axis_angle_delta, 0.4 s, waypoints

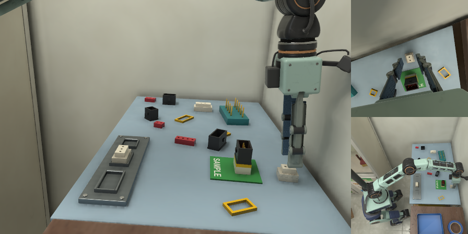R 698 -129 61, 10 -5 -99, -43 -90 0, 45. Base. Camera 306 -566 301, 31 90 -32, 95 -31 4

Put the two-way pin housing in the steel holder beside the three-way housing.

position: -0.3 0.1 -3.0
base: 0.0 0.0 0.0
